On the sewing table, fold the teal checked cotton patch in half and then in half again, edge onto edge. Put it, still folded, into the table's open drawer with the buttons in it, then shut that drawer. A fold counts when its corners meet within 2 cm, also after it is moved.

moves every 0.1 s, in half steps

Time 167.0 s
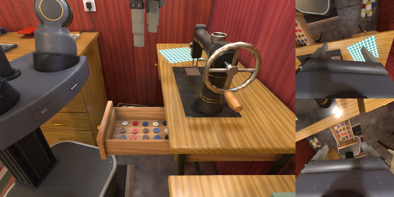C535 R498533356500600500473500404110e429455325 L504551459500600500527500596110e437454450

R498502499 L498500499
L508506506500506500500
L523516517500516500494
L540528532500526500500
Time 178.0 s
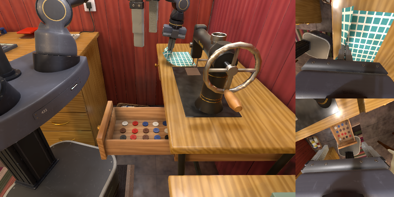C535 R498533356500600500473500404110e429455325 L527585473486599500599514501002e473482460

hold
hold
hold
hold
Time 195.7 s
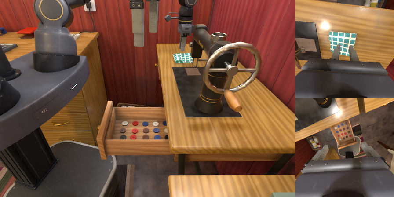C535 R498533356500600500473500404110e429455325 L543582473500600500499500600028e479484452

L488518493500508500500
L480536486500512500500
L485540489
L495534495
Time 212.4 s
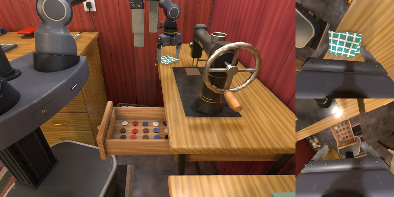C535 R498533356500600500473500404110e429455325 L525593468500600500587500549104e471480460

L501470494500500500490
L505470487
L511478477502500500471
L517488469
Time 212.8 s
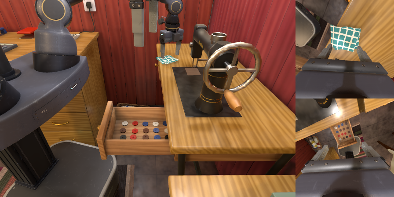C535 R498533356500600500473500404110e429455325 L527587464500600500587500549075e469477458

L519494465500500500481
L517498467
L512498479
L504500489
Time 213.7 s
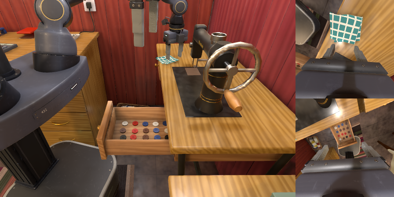C535 R498533356500600500473500404110e429455325 L531588459500600500588500548062e472478455

L496528499
L498522500
L498518499
L498516499500502498503
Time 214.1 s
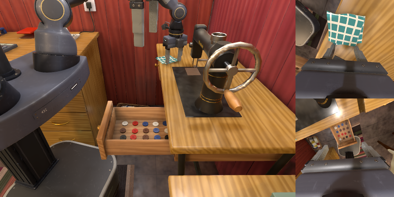C535 R498533356500600500473500404110e429455325 L531593459500600500588500547062e474481456

L498510500
L498504500500500500506
L496504501
L496502501500500500504
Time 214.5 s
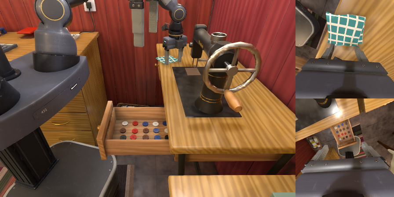C535 R498533356500600500473500404110e429455325 L531594459500600500588500547068e474481456

L495502503
L497504503500500500504
L496504501
L496502501
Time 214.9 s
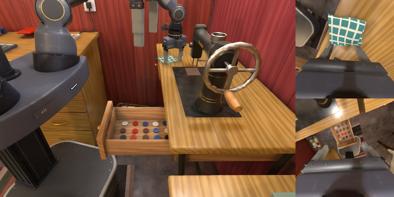C535 R498533356500600500473500404110e429455325 L530594459500600500588500547075e474481457

hold
hold
hold
L496486499
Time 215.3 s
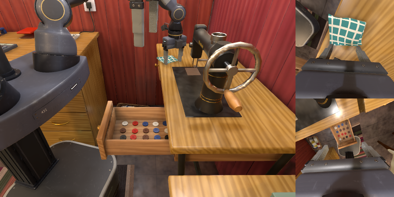C535 R498533356500600500473500404110e429455325 L530594460500600500588500547075e474481457

L494470501
L492464510500502500500
L484468520500506500500
L480476529500508500500
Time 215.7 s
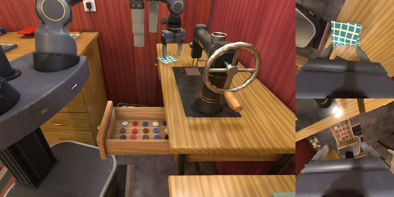C535 R498533356500600500473500404110e429455325 L528587463500600500590500544076e470477457

L478484530500508500500
L485494516
L493498504500502500500
hold
hold
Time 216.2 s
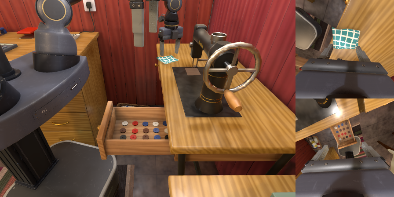C535 R498533356500600500473500404110e429455325 L526585466500600500591500541076e467476459

L503508505500500500481
L505516513500498500462
L506522515
L505522513502498500500
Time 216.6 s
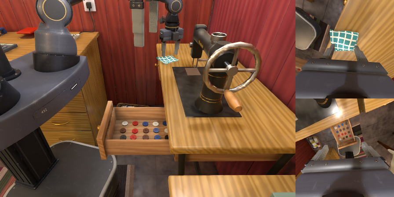C535 R498533356500600500473500404110e429455325 L527588469500600500591500542058e469478460

L504522507
L501524504
L499522502
L498516499500502498500
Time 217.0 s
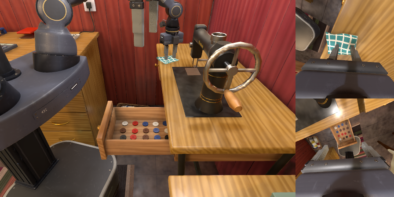C535 R498533356500600500473500404110e429455325 L528593470500600500590500543038e471481461

L493508496500508500500
L491502496500516500500
L486502493500526500500
L480502492500532500500
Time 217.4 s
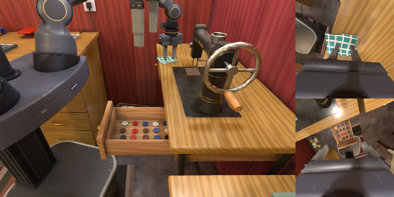C535 R498533356500600500473500404110e429455325 L526594469500600500595500532037e470481462

L478502493500536500500
L478502495500536500500
L478502495500534500500
L478502495500532500500
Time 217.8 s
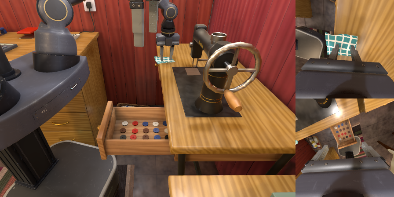C535 R498533356500600500473500404110e429455325 L523594468500600500600500509038e468480463

L487502495500520500500
hold
hold
L492480500500498500513
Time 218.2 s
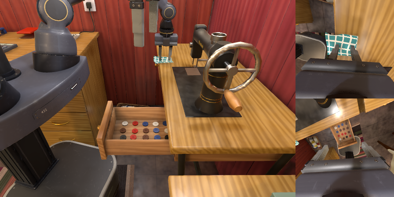C535 R498533356500600500473500404110e429455325 L521594467500600500600500497038e467479464

L486460501499498496522
L482458500499498478500
L477470499501498459500
L473484498499498443500
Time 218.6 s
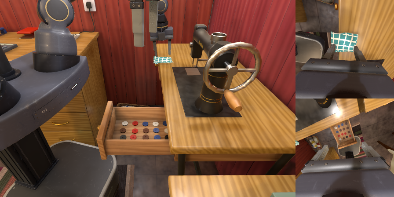C535 R498533356500600500473500404110e429455325 L517586468516599500599484498060e456470464

L475492498499498434500
L473494500500498430500
L473494500500498428500
L475494500500498428500
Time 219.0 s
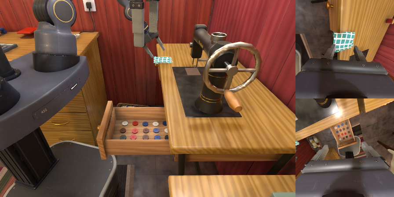C535 R498533356500600500473500404110e429455325 L511585468561579500579439499060e442469472

L477496497499498426500
L469514497497500427500
L459532499498500429500
L465542500499500434500
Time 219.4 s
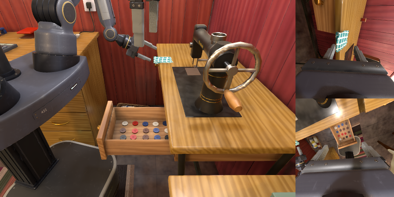C535 R498533356500600500473500404110e429455325 L504587468593537500537407500060e434494493

L481544498501500442500
L512532497501500461500
L538516497501500477500
L547506497499500488500
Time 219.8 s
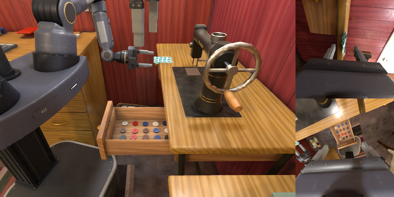C535 R498533356500600500473500404110e429455325 L506593468600507501507400500060e432521501

L539504499500500492500
L522502499
hold
hold
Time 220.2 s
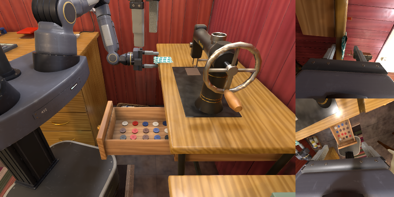C535 R498533356500600500473500404110e429455325 L512594468600503501503400500060e435525501

hold
L498500499500500500460
L498500499500500500460
L498500499500500500460
hold
L498502500500500500460
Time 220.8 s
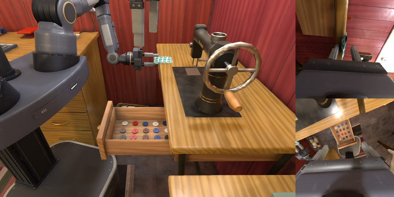C535 R498533356500600500473500404110e429455325 L512594467600503501503400500031e435524501

L498502500500500500469
hold
hold
hold
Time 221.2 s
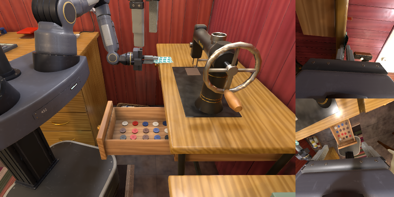C535 R498533356500600500473500404110e429455325 L512594468600503501503400500002e435524501

hold
hold
hold
R492508492500492500491 L497488497499500506500
R483520479500480500500 L496468491500500518500
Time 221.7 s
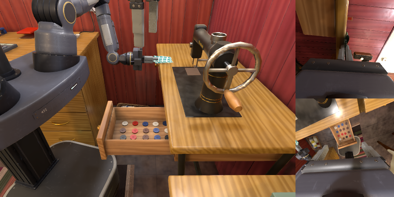C535 R497534356500600500476500403110e429455325 L512593468600505501505400500002e435522501

R471536462500466500476 L496452472501500531500
R460550450500454500500 L494444446500500537500
R454558443502446500476 L490450422500500537500
R453558441502444500500 L490466406499500529500e541424454
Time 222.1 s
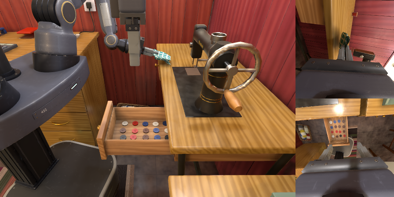C535 R490543346500600500508500400072e425453317 L511582457595530501530405500002e440498493

R451558441500442500481 L492476395499500523500e552456459
R451560441500440500500 L491480391499500523500e565464452
R453560441500442500482 L491480391500500525500e570460441
R453560441500444498500 L492480395501500522500e570460430
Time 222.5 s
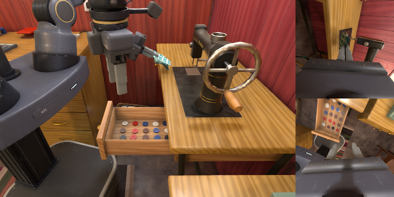C535 R480556333500600500549501413040e422453307 L509577434589547500547411500002e454490483

R451560441500442498482 L490482396501500522500e568460423
R453558441500442500500 L490484396499498523500e563462416
R453558441500444500484 L490492394500498525500e562472414
R454558443498446500500 L489504390500500525500e564488413
